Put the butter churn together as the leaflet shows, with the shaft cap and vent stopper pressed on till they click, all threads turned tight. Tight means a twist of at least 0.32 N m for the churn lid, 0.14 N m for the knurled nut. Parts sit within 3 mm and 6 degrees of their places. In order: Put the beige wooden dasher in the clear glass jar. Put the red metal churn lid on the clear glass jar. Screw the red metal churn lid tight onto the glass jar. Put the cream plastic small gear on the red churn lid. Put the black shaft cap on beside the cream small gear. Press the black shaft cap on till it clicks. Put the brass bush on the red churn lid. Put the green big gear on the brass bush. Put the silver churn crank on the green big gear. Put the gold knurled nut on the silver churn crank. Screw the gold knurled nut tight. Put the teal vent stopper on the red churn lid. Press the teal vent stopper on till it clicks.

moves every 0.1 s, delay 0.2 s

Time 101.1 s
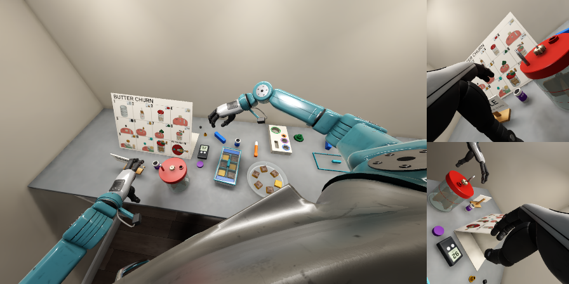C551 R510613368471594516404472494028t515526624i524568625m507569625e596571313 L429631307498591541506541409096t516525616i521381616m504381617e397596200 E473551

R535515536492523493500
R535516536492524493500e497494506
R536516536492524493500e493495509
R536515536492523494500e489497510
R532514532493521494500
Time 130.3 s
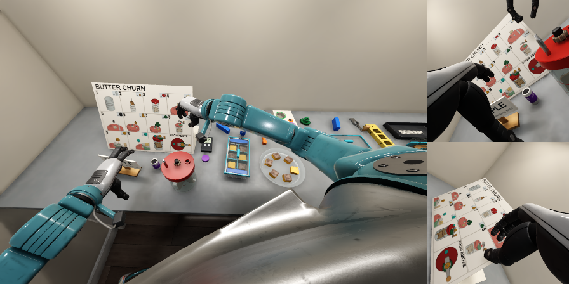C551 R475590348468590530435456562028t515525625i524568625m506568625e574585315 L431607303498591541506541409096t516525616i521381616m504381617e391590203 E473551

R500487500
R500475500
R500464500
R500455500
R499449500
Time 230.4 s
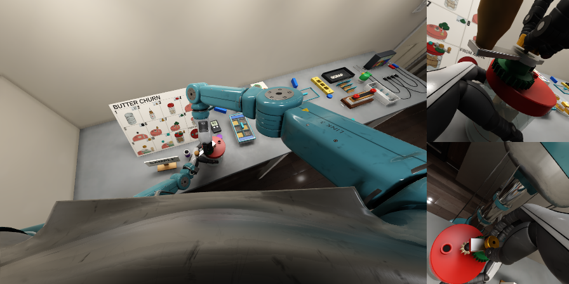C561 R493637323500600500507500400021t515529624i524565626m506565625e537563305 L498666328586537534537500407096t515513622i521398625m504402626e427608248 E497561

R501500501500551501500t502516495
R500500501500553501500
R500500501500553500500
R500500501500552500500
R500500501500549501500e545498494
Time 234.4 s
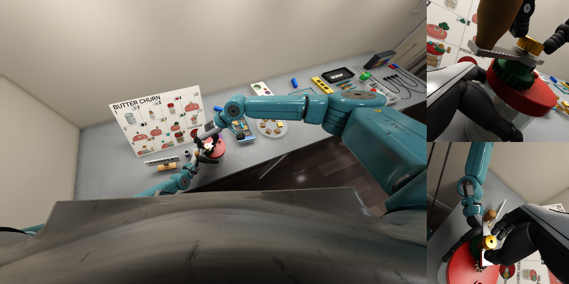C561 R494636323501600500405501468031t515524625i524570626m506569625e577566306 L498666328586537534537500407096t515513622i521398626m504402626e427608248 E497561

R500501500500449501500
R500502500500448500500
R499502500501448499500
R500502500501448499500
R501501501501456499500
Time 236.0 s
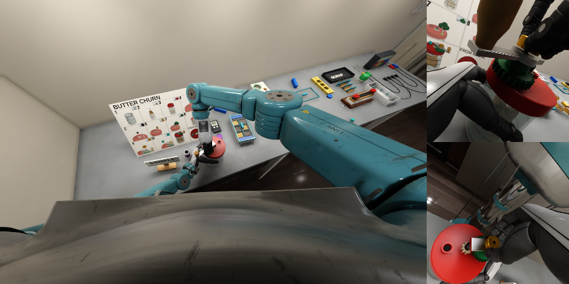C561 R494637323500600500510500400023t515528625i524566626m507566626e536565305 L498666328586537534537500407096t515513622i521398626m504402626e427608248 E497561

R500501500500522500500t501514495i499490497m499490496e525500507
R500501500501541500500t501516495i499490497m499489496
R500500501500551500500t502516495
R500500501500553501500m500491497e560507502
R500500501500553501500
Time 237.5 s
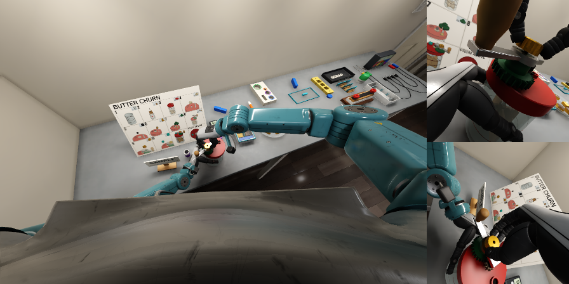C561 R494637322501600499410501543020t515529624i525564625m506564625e585577297 L498666328586537534537500407096t515513622i520398625m504402626e427608247 E497561

R500499502501552500500
R500499502501552500500e463527483
R500500502501552500500
R500500502501552499500
R500500501501552499500t502518495m500494498e447512487 Lt498484503i500515503
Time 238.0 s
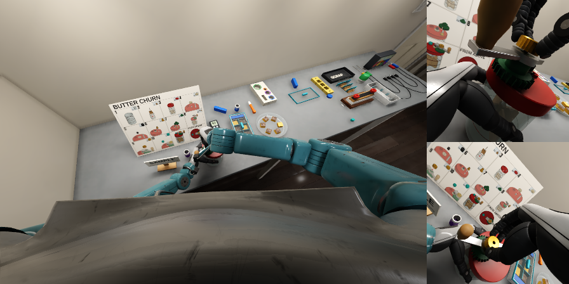C561 R494637323499600499482501598020t515529624i525563625m506563625e569594286 L498666329586537535537500407096t515513622i520398625m504402626e427608248 E497561

R500500501501551499500t502515496i498494499m500495499e449503492
R500500501500535499500t501506498i499498499m500498499
R500499501500515499500t501500500i500501500m500500499
Rt501499500i501502500m500501500
R500498501500499499500t501499500i501502500m500502500
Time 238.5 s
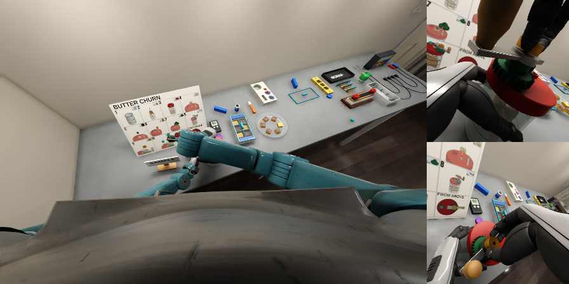C561 R494637323499600500557501582021t513527624i524563625m506564625e549597281 L499666329586537534537500407096t515513622i520399626m504402626e427608248 E497561

R499497501500482499500t501499500i500503500m500503500
R499498501500461500500t501499500i500504500m500504500e539494514
R501499500500450500500t501499500i500503500
R501499499499447500500t500499499
R500499499499447500500e549480516
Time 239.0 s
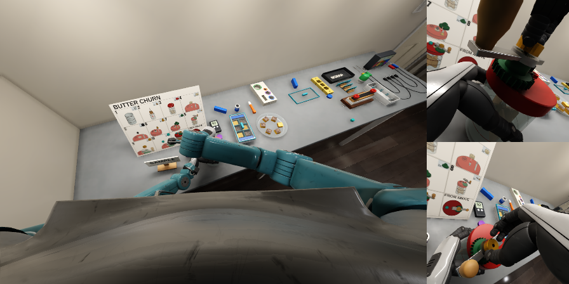C561 R494636323500600500525500597029t515523625i525567625m506568625e562594286 L499666328586537535537500407096t515513622i520400626m504402626e427608247 E497561

R500499499500447500500 L500500500
R500500499499447500500t500501500
R500500499499448500500i499501500m500501500e530466519
R500500500499449501500
R500500500499451501500
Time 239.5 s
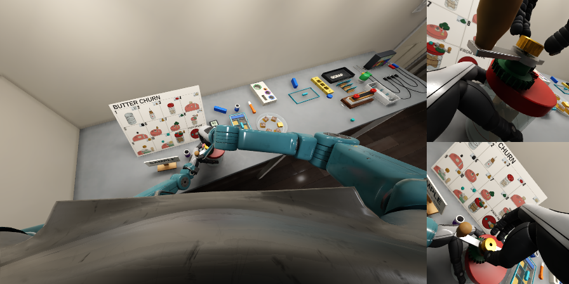C561 R493636323501600500435501576030t515523624i525568625m506569625e583581295 L498666328586537535537500407096t515513622i520400626m504402626e427608247 E497561

R500500500499455501500
R500499501499459500500
R500499502500461500500
R500500501500460501500
R499500500499457501500
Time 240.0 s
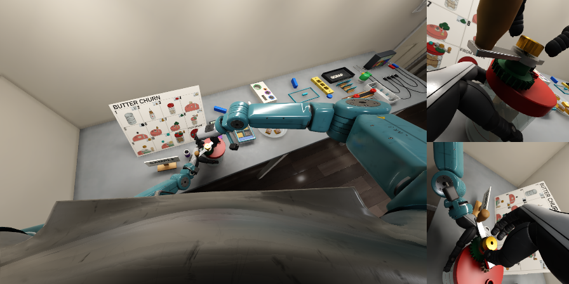C561 R494636323501600500400501495030t515524624i524569625m506569625e582565305 L498666328586537535537500407096t515513622i520400626m504402626e427608247 E497561

R499500499499454500500
R499500499500451500500
R499501500500449500500
R500502500500448500500
R500502500500448500500
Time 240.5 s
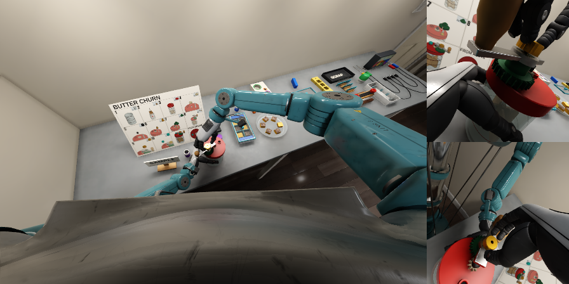C561 R493636323500600500431500427030t515524624i524569625m506569625e561567308 L498666328586537535537500407096t515513622i520400626m504402626e427608247 E497561

R500501500501448500500
R500500500501460499500
R501500500501480499500
hold
hold
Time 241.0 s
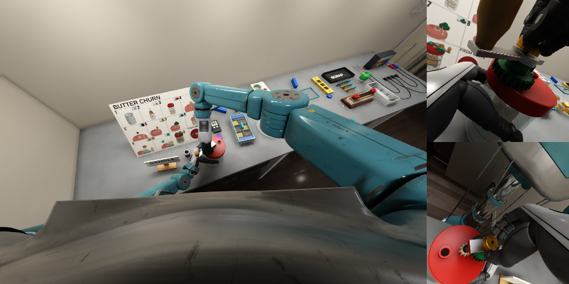C561 R493637322500600499507499400030t515524624i524569625m506569625e538565305 L499666328586537535537500407096t515513622i520400626m504402626e427608247 E497561

R500501501
hold
hold
R500501500500499500500t500504500i500496500m500495500
R500502501500498500500t500510500i500491500
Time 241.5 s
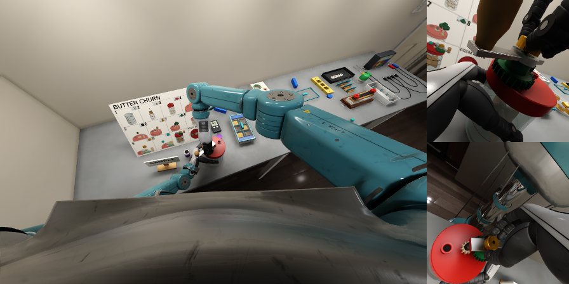C561 R493637323500600500509500400030t515524624i524569625m506569625e537565305 L498666328586537535537500407096t515513622i520400626m504402626e427608247 E497561

Rm500495500
Rt500499500i500501500m500499500
Rt501504498i499499498m500497498
R500501501500505500500t501511496i498495498m500494497
R500501501500523500500t501513496i499493498m500493497e525500508
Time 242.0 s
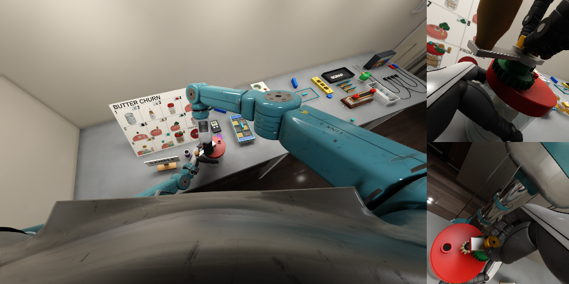C561 R493637323500600500511500401024t515528624i524567626m506567626e536565304 L498666329586537535537500407096t515513622i520400626m504402626e427608248 E497561

R500500501501541500500t501513496i499491498m500491497
R501500500500550500500
R500500501500552501500
R500500501500553500500e558504498
R500500501500552500500
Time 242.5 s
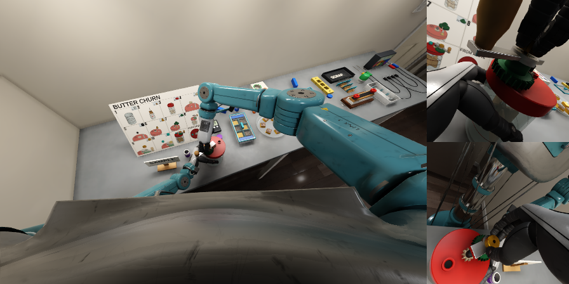C561 R493637323501600500453501412020t515530623i524565625m507565625e558567308 L498666328586537535537500407096t515513622i520400626m504402626e427608247 E497561

R500500501500549501500
R500500501501546501500
R500500501500543501500
R499500501500541501500e521508489
R499500501500540501500
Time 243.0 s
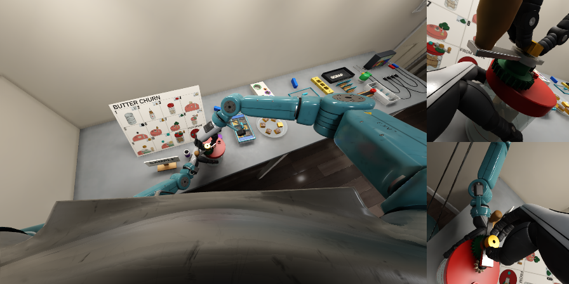C561 R494637323501600500402501482020t515530623i524565625m507565624e580566305 L498666329586537534537500407096t515513622i520400626m504402626e427608248 E497561

R499500501500542500500t502514496i498494498m499494498e510528480
R499500501501545500500
R499500502501548500500
R499499502501550500500
R500499503501552500500
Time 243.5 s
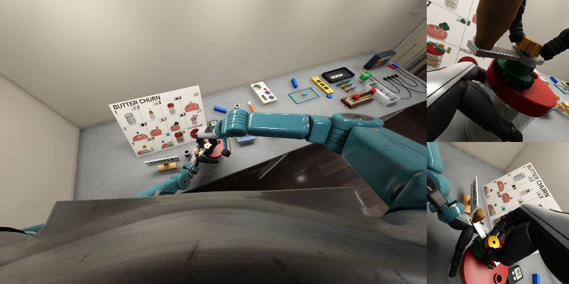C561 R493637322501600499418501557020t515529624i523564624m506564624e584581295 L498666329586537534537500407096t514513622i520400626m504402626e427608248 E497561

R500500502501553500500e463527484
R500500502501553500500
R500500502501552499500
R500500502501552499500
R500500501500552499500t502514496i500496499m500496499e448505490
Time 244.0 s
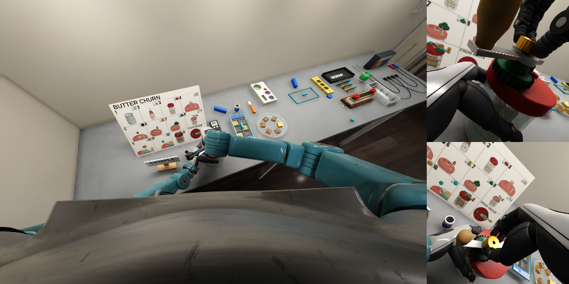C561 R493637323499600499499501600020t515528624i523564624m506563624e564595285 L498666329586537534537500407096t515513622i520400626m504402626e427608248 E497561

R500500501500537499500t501507499i500498500m500498500
R500499501501517499500t501500500i500501500m500500499
R501499501t501499500m500501500
R500498501500500499500t502499500i500503500m500502500
R499498501499485499500i500502500e514496509
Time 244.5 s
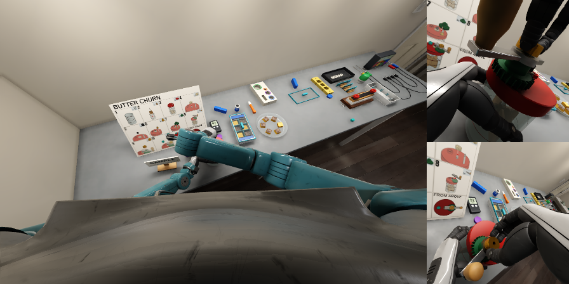C561 R494637323499600500558500581023t513526624i523564624m506564624e549597281 L498666329586537534537500407096t514513622i520400626m504402626e427608248 E497561

R499498501499465500500i500501500
R501499500500453500500
R501499499500450500500t500502499e549487515
R501499499500449499500 Lt500484503i500512502
R500500499499449499500t499502499
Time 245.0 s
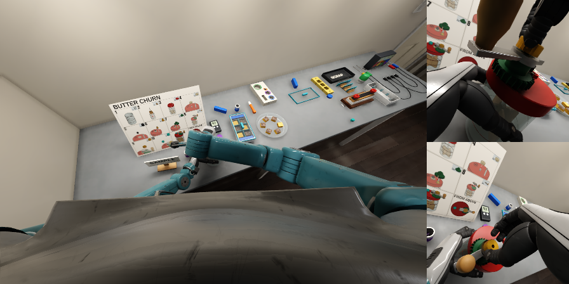C561 R493636323499600500511500599027t516524624i523566624m506566625e566593287 L498666329586537535537500407096t515513622i520400626m504402626e427608247 E497561

R500500499499450500500e539474515
R501500499499450500500t498501500
R501500499499450500500
R500501499499450500500
R500501500499453501500t501499500i500501500m500503500
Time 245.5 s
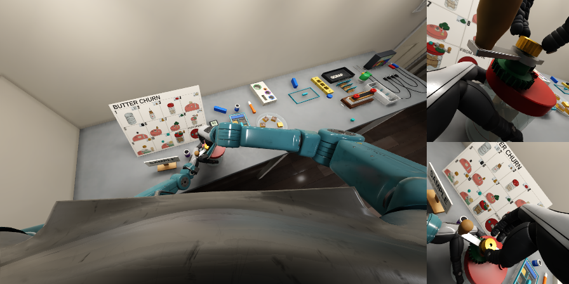C561 R493636323501600500428501569025t514526623i523566624m506566625e584579296 L498666328586537535537500407096t515513622i520400626m504402626e427608247 E497561

R500500501499458501500t501499501i500502501
R500500501500461501500
R500501501500462500500t500499501i500502501
R500501501499461500500m500501500
R499501500499458500500i500501500
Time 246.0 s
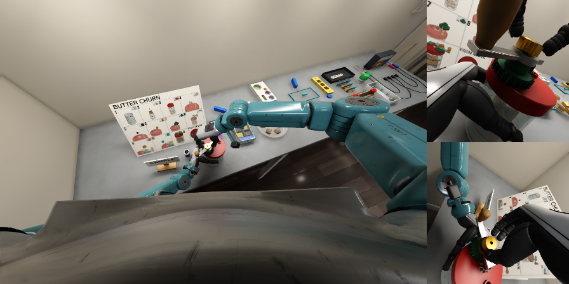C561 R494636323501600500400501496028t515525624i523568625m506568625e581566305 L498666328586537535537500407096t515513622i520400626m504402626e427608247 E497561

R499501499500454501500
R499500499500464501500
R499500499500483500500
hold
R501500500500499500500
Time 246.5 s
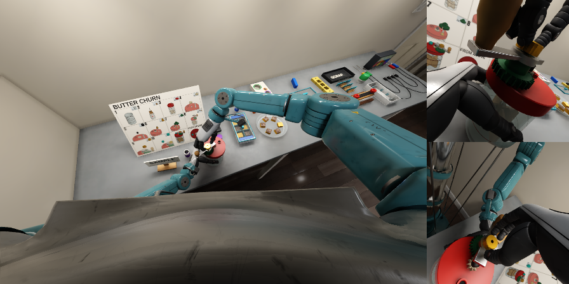C561 R493637323500600500425500433030t515524625i523569625m506569625e567568307 L499666328586537535537500407096t515513622i521400626m504402626e427608247 E497561

Rm500500501
hold
Rt501502500
R500501500t501506500i500495500m500495500
R501501499500499500500t500506500m500494500
R502501499t500506500i500495500m500494500
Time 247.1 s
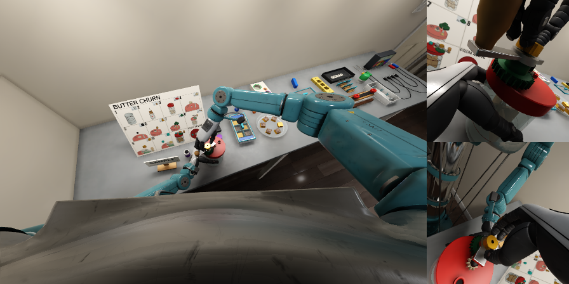C561 R493637323500600500426500432029t515525625i523569625m506569626e566568307 L498666328586537535537500407096t515513622i520400626m504402626e427608247 E497561

Rt500500499i500501500m500494500
R501501500t501506498i500497499m500498498
R501501500500501500500t502512496i499493498m500495497
R501501500500514499500t502518495i499490497m500493496e513497499
R501501500501533499500m500492497
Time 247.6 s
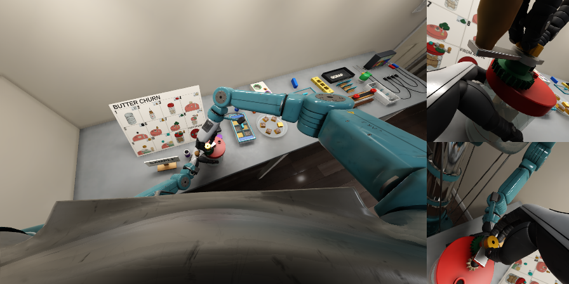C561 R494637323500600500427500432021t515529624i524566625m506565625e567568307 L499666328586537535537500407096t515513622i521400626m504402626e427608247 E497561

R501500500501543500500
R501500500500543501500
R500501500500541501500t504516495e525500493
R500500499500540500500e520513487
R500500499500539500500
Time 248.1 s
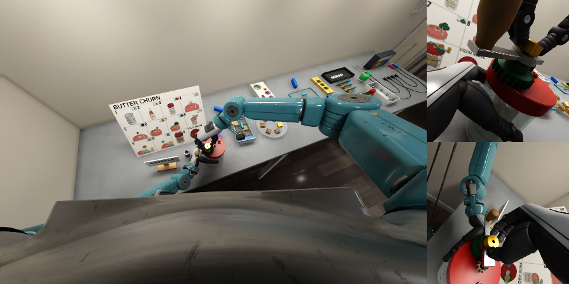C561 R494638323501600500400501494019t514530624i524566625m506564625e581567304 L498667328586537535537500407096t515513622i520400626m504402626e427608248 E497561

R499501499500542501500
R499500500500546501500
R499500501500549500500
R499500501501550500500
R499500501501550500500
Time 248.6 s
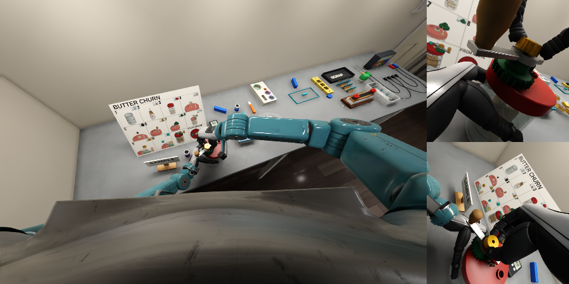C561 R494637323500600499426501568019t514530624i524565625m506563625e583582294 L498666328586537535537500407096t515513622i520400626m504402626e427608247 E497561

R500500501501550500500
R500500501501550500500e457522486
R500500501501550499500
R500500502500550499500
R500500502500550499500t504517495m500495498
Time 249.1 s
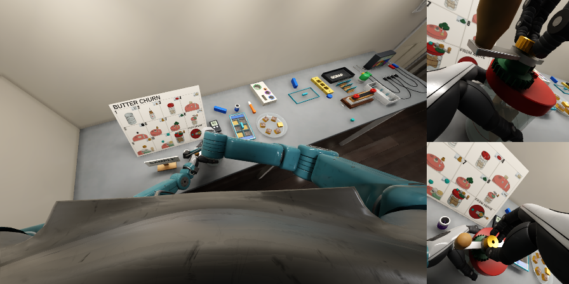C561 R494637323499600500509500600019t514529624i524565625m506562625e564595285 L498666329586537534537500407096t515512622i520400626m504402626e427608248 E497561

R500500501500537499500t502508498i499497499m500498499e462501493 Lt498484503i501512503
R500500500501518499500t501500500i500501500m500501500
R501499501t500499500e496495506
R501498501t501499500i500502500m500502500e501494508
R500498501499487500500t501499500i500503500m500502500e513495510
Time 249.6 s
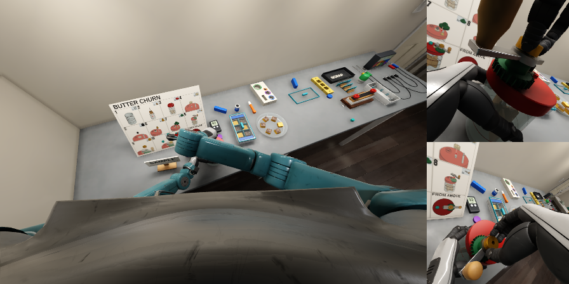C561 R494637323499600500558500582023t513526624i524565625m506564625e550597282 L498666329586537534537500407096t515513622i521398625m504402626e427608248 E497561

R500498501499467500500t501499499i500504500m500503500
R501498501500454500500i500502500
R501499499500450499500m500502500
R500499499500449499500t501500500
R499499500499449500500m500502500
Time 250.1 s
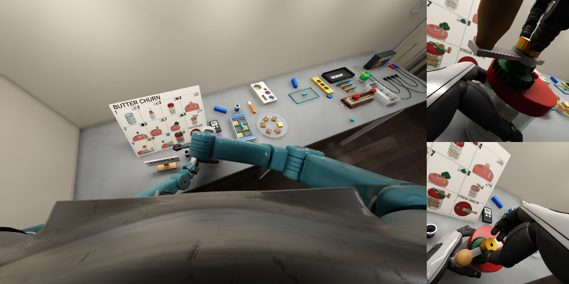C561 R494636323500600500503500600029t514524624i524569625m506567625e566593287 L498666328586537535537500407096t515513622i521398626m504402626e427608247 E497561

R500499499499450500500
R500499499499450500500i500501500m500502500e533470517
R500500499499450501500
R500500500499450501500
R500500500499453501500 Lt500484503i499515503
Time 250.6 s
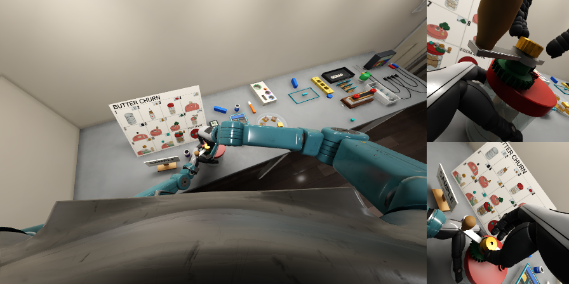C561 R494636322501600500422501563030t515524624i524569625m506569625e584580295 L498666328586537535537500407096t515513622i521398626m504402626e427608247 E497561

R500500501500457501500
R500500502500460500500
R500500502500461500500
R499500501499461500500
R499501499499458501500
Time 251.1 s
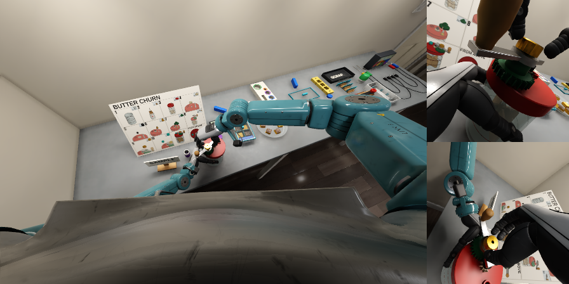C561 R494637323501600500401501489031t515524624i524569625m506569625e581566305 L498666328586537535537500407096t515513622i521399626m504402626e427608247 E497561

R499501498500454501500
R500501499500462501500
R500500500500481500500
R500500500
hold
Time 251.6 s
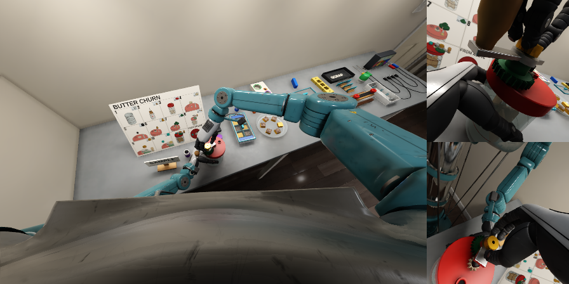C561 R494637322500600499427499431031t515524624i524570625m506569625e567568307 L499666328586537535537500407096t515513622i521399626m504402626e427608247 E497561

R500500500500500500500
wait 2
R500501500500499500500t500505500i500496500m500495500
R500502500t500510500i500490500m500490500
R500501500500499500500t500502500i499500500m500499500
R500500500t501506499i499499500m500499499
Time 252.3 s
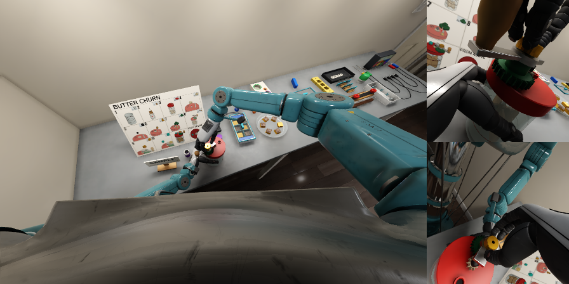C561 R494637323500600500428500430026t515526624i524568625m506567625e566568307 L498666328586537535537500407096t515513622i521399626m504402626e427608247 E497561

Rt501512496i499497498m500497497
R500500500501504500500t502515495i499493498m500494497
R500500500501522500500t501515496i499492498m500493498
R500500500500539500500t501514496e535497496
R500500500500544500500
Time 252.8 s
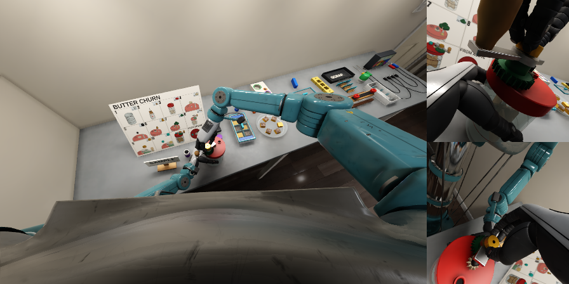C561 R494637323500600501425501434020t515530623i524566625m506565624e570568306 L498666328586537535537500407096t515513622i521399626m504402626e427608247 E497561

R500500500500542500500
R500500500499540501500e523507489
R500500500499540501500e518519484
R500500500500541500500
R499501500500544500500
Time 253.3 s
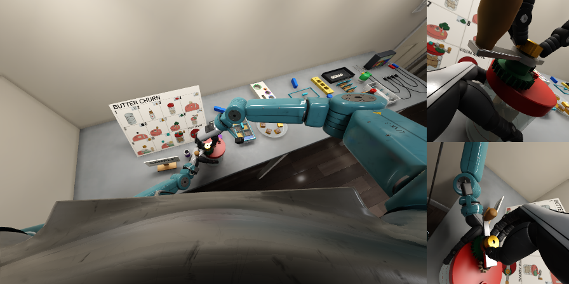C561 R494638322500600500400501505020t515530624i524565625m506565624e584570302 L498667328586537535537500407096t515513622i520399626m504402626e427608247 E497561

R499500501500548500500
R499500502501550500500
R499500502501551500500
R500500502501551499500
R500500502500550499500
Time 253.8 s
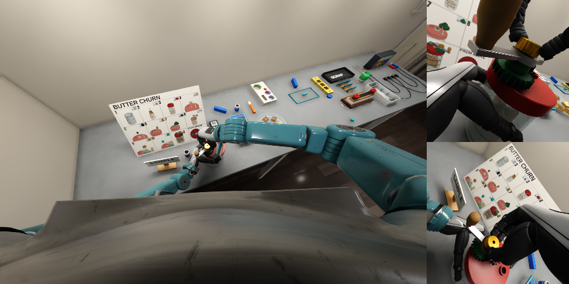C561 R494637322500600499438500578020t514530624i524565625m506564624e580587290 L498666329586537535537500407096t515513622i520399626m504402626e427608248 E497561

R500500502500550499500e455519486
R501500501500551499500
R501500501501551499500
R501500500500547499500t503512497i499496499m500496499e453503493
R500500500500530498500t501504499i500499499m500499499
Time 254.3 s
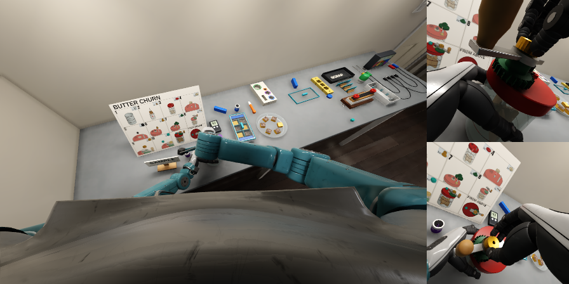C561 R494637323499600500525501597020t514529624i524564625m506564624e557598281 L498666329586537534537500407096t515513622i520399626m504402626e427608248 E497561

R501500501500512498500t500499500i500501500m500501500
R501499501t500499500i500502500m500501500
R501498500499497499500t501499500i500503500m500502500
R500498500499479499500t501500499m500503500
R500499501500460500500i500501500e540494513
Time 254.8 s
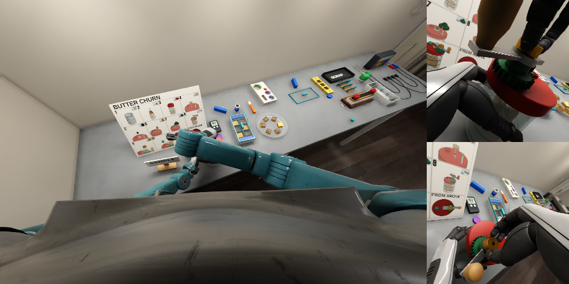C561 R494637323499600500557500582025t513526624i524566625m506565624e549597281 L498666329586537535537500407096t515513622i520399626m504402626e427608247 E497561

R501499500500451500500
R501499499499450499500
R500500499499450499500e546481515
R500500499499449500500
R501500499499449500500
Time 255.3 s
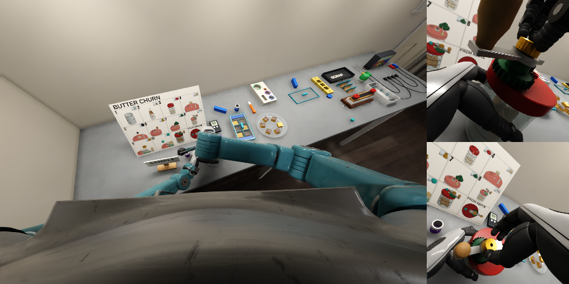C561 R494636323500600500477500597027t514525623i524567625m506568624e572591288 L498666328586537535537500407096t515513622i520399626m504402626e427608247 E497561

R500500499499450500500t500499501i500501501m500501501e530468519
R500501499499450500500t501499501
R500501500499450500500i500501501m500501501
R501500501499455501500i500501500m500501500
R501500502499460501500
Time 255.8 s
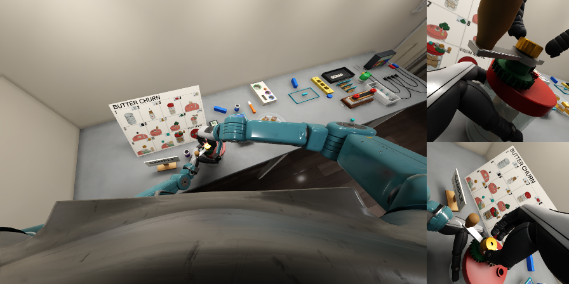C561 R494636322501600500412501548029t514524624i524568625m506569625e585574299 L498666328586537535537500407096t515513622i521399626m504402626e427608247 E497561

R500501501499461500500
R499501501500461500500
R499501500500460501500
R499501500499456500500
R499501499499454500500
